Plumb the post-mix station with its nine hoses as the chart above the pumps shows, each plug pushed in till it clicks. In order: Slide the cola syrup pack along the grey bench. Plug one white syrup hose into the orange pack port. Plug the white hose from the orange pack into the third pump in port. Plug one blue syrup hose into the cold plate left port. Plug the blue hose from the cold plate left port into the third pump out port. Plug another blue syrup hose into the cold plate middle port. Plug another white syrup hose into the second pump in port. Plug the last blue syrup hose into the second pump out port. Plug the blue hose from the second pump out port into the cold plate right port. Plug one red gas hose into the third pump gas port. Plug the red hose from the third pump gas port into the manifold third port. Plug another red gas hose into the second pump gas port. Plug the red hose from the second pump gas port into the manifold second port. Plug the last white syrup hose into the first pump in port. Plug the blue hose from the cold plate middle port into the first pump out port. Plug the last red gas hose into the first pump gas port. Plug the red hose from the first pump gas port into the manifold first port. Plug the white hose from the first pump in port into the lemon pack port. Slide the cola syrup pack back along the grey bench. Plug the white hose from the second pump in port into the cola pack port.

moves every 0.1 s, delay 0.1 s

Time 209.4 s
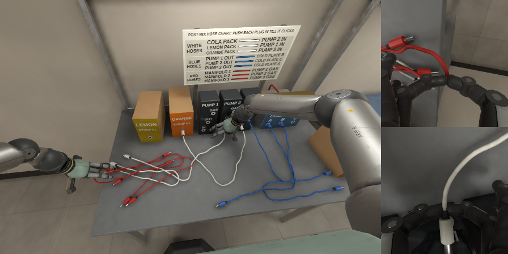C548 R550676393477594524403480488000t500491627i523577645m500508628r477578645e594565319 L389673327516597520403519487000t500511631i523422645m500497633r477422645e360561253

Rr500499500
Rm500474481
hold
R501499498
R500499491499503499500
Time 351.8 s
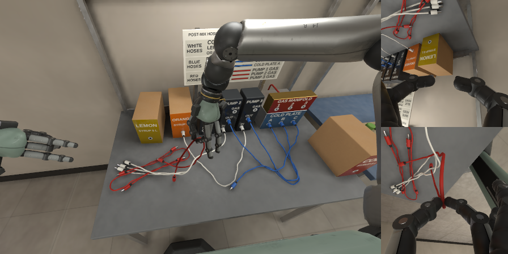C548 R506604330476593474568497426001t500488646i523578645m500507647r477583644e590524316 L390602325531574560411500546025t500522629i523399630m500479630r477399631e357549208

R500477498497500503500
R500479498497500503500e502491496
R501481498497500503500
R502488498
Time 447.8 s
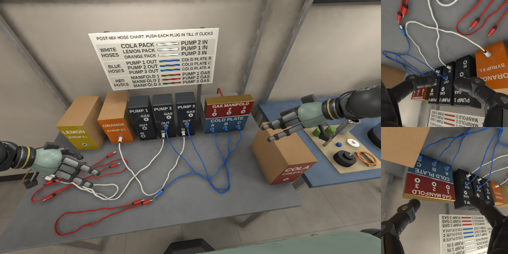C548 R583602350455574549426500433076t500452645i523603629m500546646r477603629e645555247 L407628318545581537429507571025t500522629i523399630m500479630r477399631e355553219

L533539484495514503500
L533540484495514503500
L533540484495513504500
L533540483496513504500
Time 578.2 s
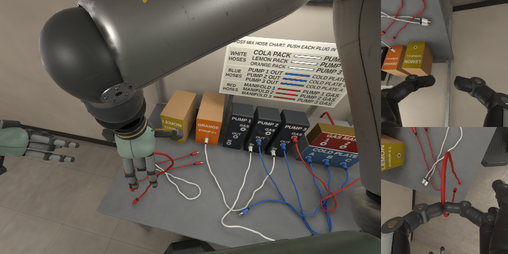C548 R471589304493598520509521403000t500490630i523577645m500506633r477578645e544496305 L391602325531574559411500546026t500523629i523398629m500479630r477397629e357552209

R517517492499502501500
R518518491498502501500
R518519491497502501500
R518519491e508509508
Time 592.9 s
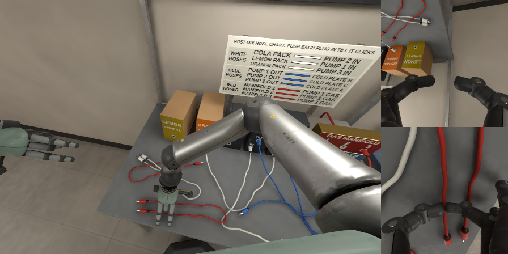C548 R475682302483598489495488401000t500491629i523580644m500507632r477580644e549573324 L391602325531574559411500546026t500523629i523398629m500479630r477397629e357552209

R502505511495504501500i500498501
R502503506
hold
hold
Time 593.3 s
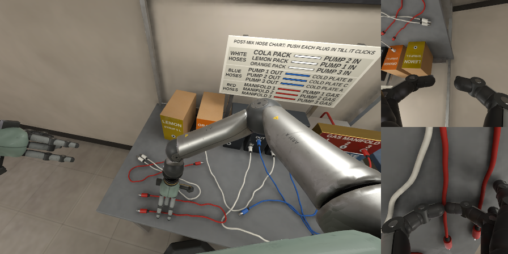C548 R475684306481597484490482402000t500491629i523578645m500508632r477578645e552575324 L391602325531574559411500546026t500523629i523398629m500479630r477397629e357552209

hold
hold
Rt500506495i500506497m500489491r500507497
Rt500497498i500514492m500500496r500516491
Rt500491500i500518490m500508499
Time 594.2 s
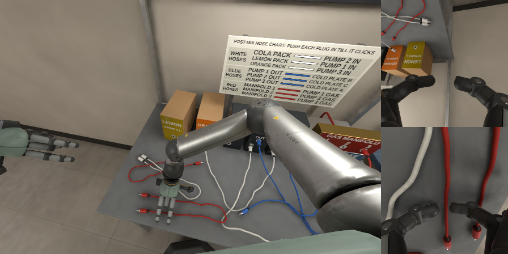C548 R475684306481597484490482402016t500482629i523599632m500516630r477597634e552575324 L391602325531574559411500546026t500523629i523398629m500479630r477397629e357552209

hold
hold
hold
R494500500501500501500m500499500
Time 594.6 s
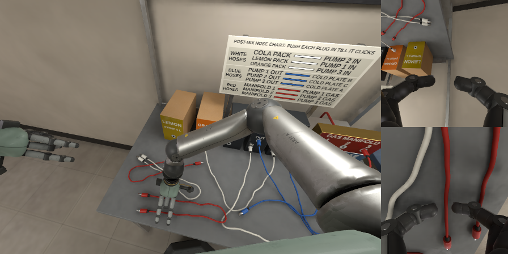C548 R475684306481597484490482402019t500481629i523602629m500518630r477602630e552575324 L391602325531574559411500546026t500523629i523398629m500479630r477397629e357552209

R487501501502500502500
R484501501502500503500
R483501502503500504500e489502498
R483501502503500504500e489502498
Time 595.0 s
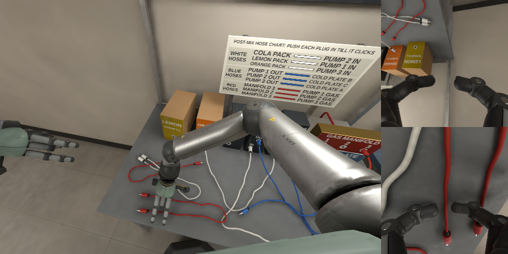C548 R469684306478597486491484402017t500482628i523602629m500517630r477602630e549576324 L391602325531574559411500546026t500523629i523398629m500479630r477397629e357552209

R485501502503500503500t500499502e490502498
R486501501502500503500t500498502
R487501501502500503500t500498503
R488501501502500503500t500497503
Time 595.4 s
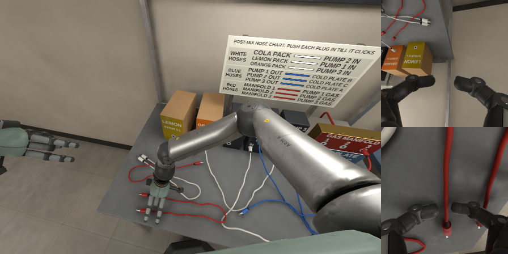C548 R462684308474596490491487401016t500483628i523602629m500517630r477602630e545576323 L391602325531574559411500546026t500523629i523398629m500479630r477397629e357552209

R488501501502500503500
R487501501502500503500
R488502501502499503500t500496503
R488502501502499503500
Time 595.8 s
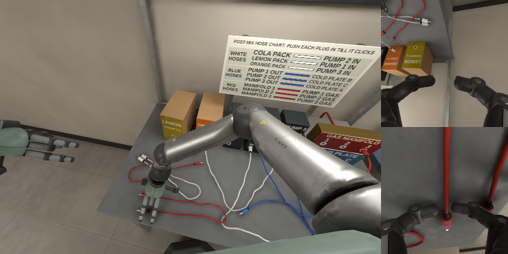C548 R457684309470595493492490401017t500483628i523602629m500517630r477602630e542577323 L391602325531574559411500546026t500523629i523398629m500479630r477397629e357552209

R489501500502500503500
R494501500
Rt500496503
hold
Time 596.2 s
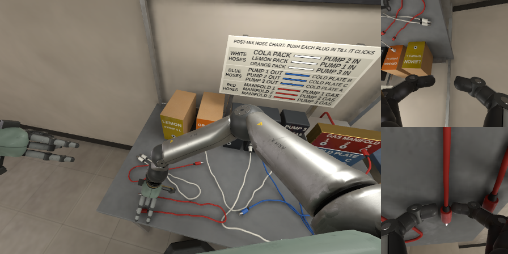C548 R453684309467594495493492401018t500482628i523602629m500517630r477602630e541578322 L391602325531574559411500546026t500523629i523398629m500479630r477397629e357552209

R501502500
Rt500496503
Rt500499502m500499500
R500502500t500504501m500496500
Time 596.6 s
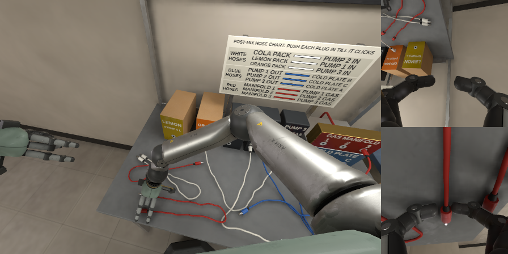C548 R453684309467594495492492401018t500482629i523602629m500517630r477602630e540578322 L391602325531574559411500546026t500523629i523398629m500479630r477397629e357552209

R499501500
R498501499t500504501m500495501
R498501499t500503500m500495500
R499501499t500501499i500499501m500494497
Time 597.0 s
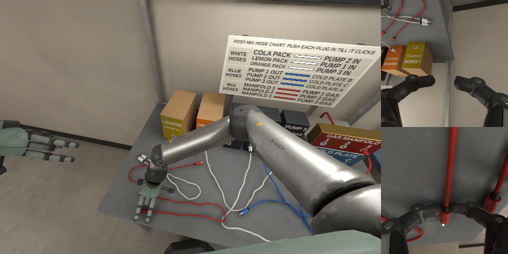C548 R452684309467594495492492401010t500486628i523602629m500513631r477602630e540578321 L391602325531574559411500546026t500523629i523398629m500479630r477397629e357552209

R499501499t500509494i500496504m500482487r500498502
Rt500516489i500494505m500474478r500495504
Rt500518488i500494505m500474479r500492507
Rt500514492i500494505m500479486
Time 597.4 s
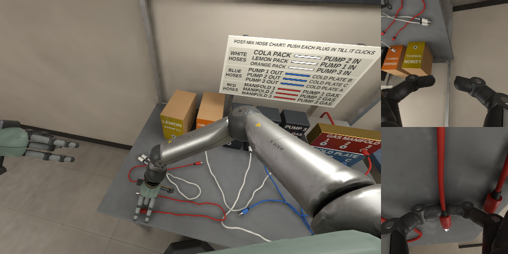C548 R451684309467594495493492401003t500488626i523600632m500508627r477598633e539579321 L391602325531574559411500546026t500523629i523398629m500479630r477397629e357552209

Rt500513493i500494505m500479487r500494505
Rt500515491i500494505m500476483r500493505
Rt500517489i500493505m500473480r500495503
Rt500519488i500492506m500472478
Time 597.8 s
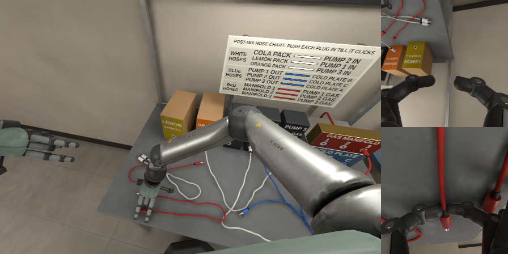C548 R451684309467594494493492401003t500489627i523598633m500509628r477590639e539579321 L391602325531574559411500546026t500523629i523398629m500479630r477397629e357552209

hold
R501498500i500494505m500471477
R501489500
R502478501t500518487i500493505
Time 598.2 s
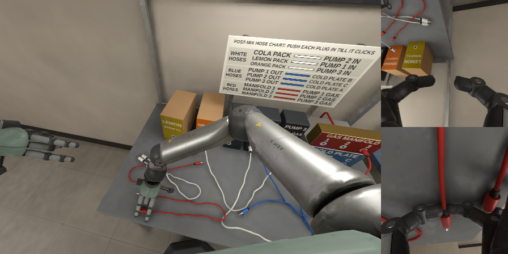C548 R452684309467594494492491401002t500489627i523596635m500509629r477584643e539578321 L391602325531574559411500546026t500523629i523398629m500479630r477397629e357552209

R504464502501501500500t500517488i500495504m500472479e504477507
R508455505500504499500t500515491i500496502m500476484r500503498e509470509
R517454510500507498500t500511493i500497502m500481488r500502499e516470509
R526458517500511497500m500480488r500503498e522472508
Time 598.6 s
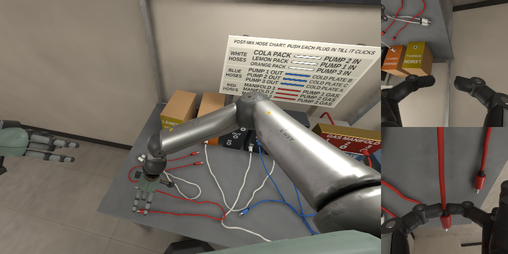C548 R454668311468595496488492401003t500489628i523587641m500509629r477584643e543569324 L391602325531574559411500546026t500523629i523398629m500479630r477397629e357552209

R533467524500515497500t500514491i500497502m500477484r500504497
R538475529500517496500t500516489i500501499m500475481r500504497
R541477530499518496500t500518487m500472478
R541477529499518496500t500516489i500502499m500475481
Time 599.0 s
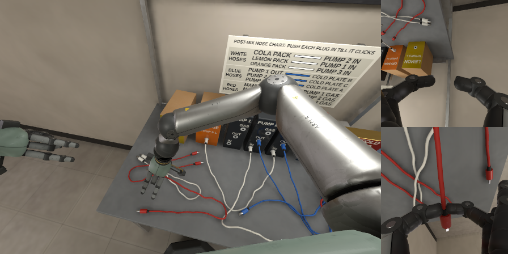C548 R468654322473596503466493406003t500489628i523585642m500509629r477583644e555559327 L391602325531574559411500546026t500523629i523398629m500479630r477397629e357552209

R542479526499518496500t500513492i500497501m500479486r500504497
R545482522499518495500t500510495m500483490e529483498 Le500500502
R548482517498518496500t500509495i500499501m500484491r500505497e531483496 Le500501502
R550482512498518496500i500497501
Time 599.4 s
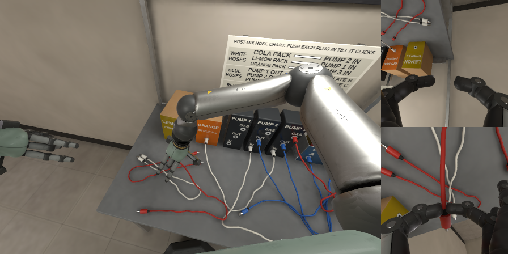C548 R487646333480598508442494419003t500489628i523583643m500509630r477582644e569552327 L391602325531574559411500546026t500523629i523398629m500479630r477397629e357552209

R552482507498518496500i500497501
R552481503498518496500i500503498r500504497
R552481501497518497500t500511493m500482488e535486487
R553481501497518497500t500513492m500479486r500503498e534477484
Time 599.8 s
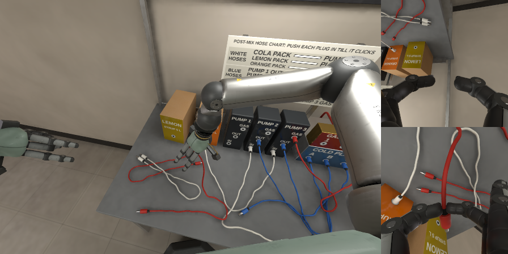C548 R509638336487599509422495438003t500489628i523581645m500509630r477585642e586547323 L391602325531574559411500546026t500523629i523398629m500479630r477397629e357552209

R554482502497518497500i500505497m500480486e534475481
R554483502497518497500t500510494m500484490e534475478
R553486502497518498500t500511494m500482489e533484477
R554490502498518498500t500510494m500484490e536494475
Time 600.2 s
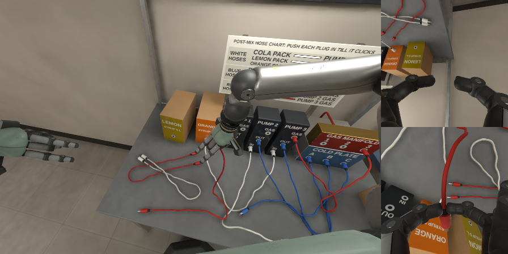C548 R532631337492599507408496461003t500489628i523587641m500509630r477586642e602537315 L390602325531574559411500546026t500523629i523398629m500479630r477397629e356552209

R556497502498518498500e534497474
R555502504499518498500e529497475
R554508505501518498500e528504475
R551514504502517498500t500511493i500501499m500482488e528511475
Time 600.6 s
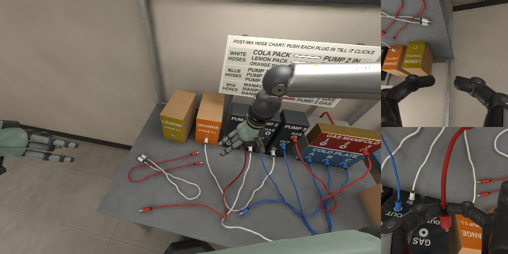C548 R555630339496600507401497488003t500489629i523588641m500509630r477586642e617535303 L390602325531574559411500546026t500523629i523398629m500479630r477397629e356552209

R552518502503517498500t500510494m500484490
R552518501503517498500
R549518504503516498500
R543517509503513498500
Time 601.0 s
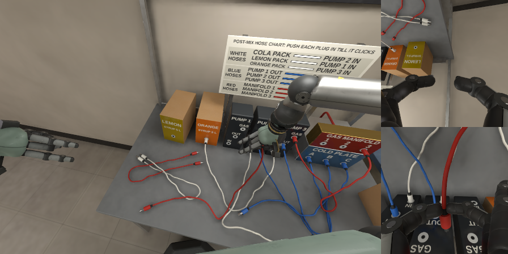C548 R577638341501599511401499514003t500489629i523585643m500509631r477586642e629541291 L390602325531574559411500546026t500523629i523398629m500479630r477397629e356552209

R530514515502508499500
R516509517501504499500t500511493m500482488
R506504511t500510494m500484490
hold
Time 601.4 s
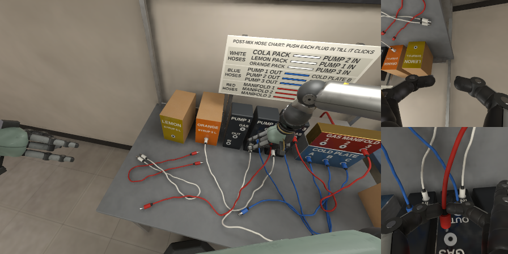C548 R588643347503599512403500524003t500489628i523585643m500509630r477586642e631545287 L390602325531574559411500546026t500523629i523398629m500479630r477397629e356552209

R500499499
hold
R500499500500500500500
R500498503498500501500
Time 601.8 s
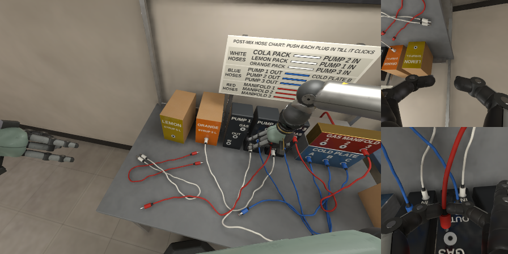C548 R588643348504599513403501524003t500489629i523585643m500509631r477586642e631545288 L390602325531574559411500546026t500523629i523398629m500479630r477397629e356552209

R500496506495499501500
R500496508494498501500
R500496508495499501500
R501497507
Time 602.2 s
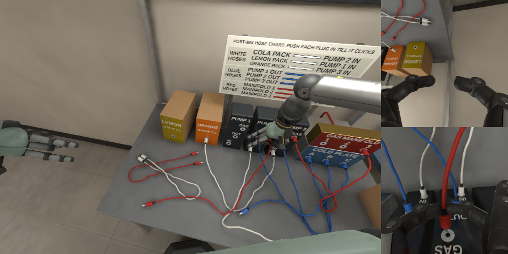C548 R588642350502600506403501522003t500489629i523585643m500509631r477586642e629544291 L390602325531574559411500546026t500523629i523398629m500479630r477397629e356552209

R501498506
R502499506501500500500
R502499506503499500500
R501499504506499499500
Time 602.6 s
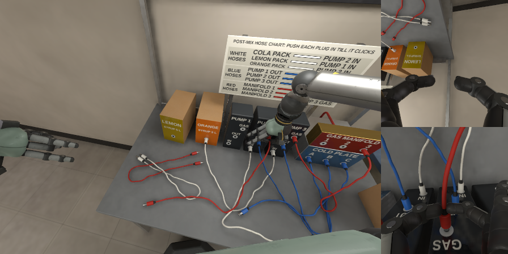C548 R589642354502600506403501522003t500489629i523585643m500509631r477586642e627543294 L390602325531574559411500546026t500523629i523398629m500479630r477397629e356552209

R501499503509500498500t500511493m500482488
R501499504510500498500t500513492m500479486
R502499504509500498500t500515490m500476483
R502498507506500499500t500517488m500474479
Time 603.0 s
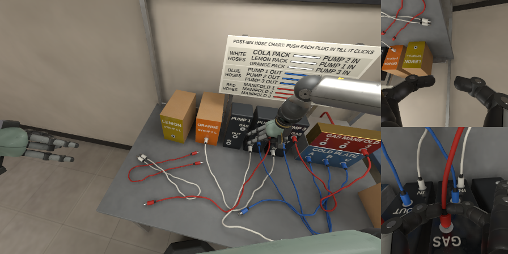C548 R589642355505598517402501522003t500489629i523585643m500509630r477586642e629544291 L390602326531574559411500546026t500523629i523398629m500479630r477397629e356552209

R501497510t500519486m500472476
R501496512t500520485m500469474
R501496513
R502495516
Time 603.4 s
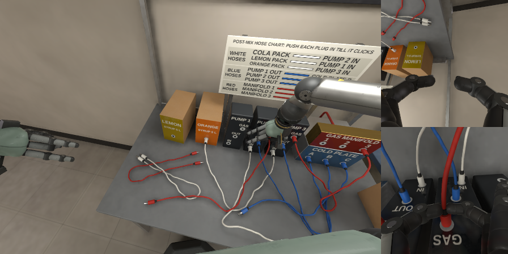C548 R590642356505598519402501522002t500489628i523585643m500509630r477586642e630545291 L390602326531574559411500546026t500523629i523398629m500479630r477397629e356552210

R502494518
R502494518
hold
R501495514
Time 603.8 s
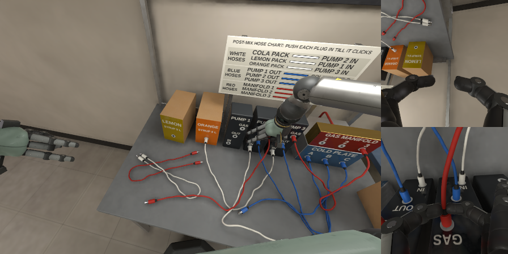C548 R590643358506598519402502522002t500489628i523585643m500509630r477586642e629545293 L390602326531574559411500546026t500523629i523398629m500479630r477397629e356552211

R500496510
R500496507
R500497505
R500496507
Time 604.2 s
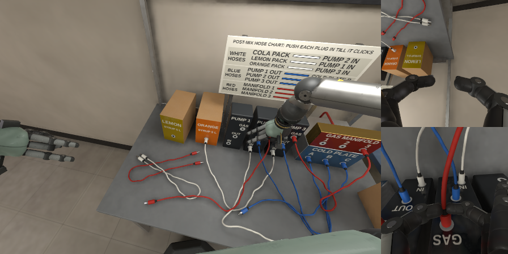C548 R590643356506598520402501522002t500489628i523585643m500509630r477586642e629545291 L390602326531574559411500546026t500523629i523398629m500479630r477397629e356552210

R501496508e497494503
Re498495502
hold
hold
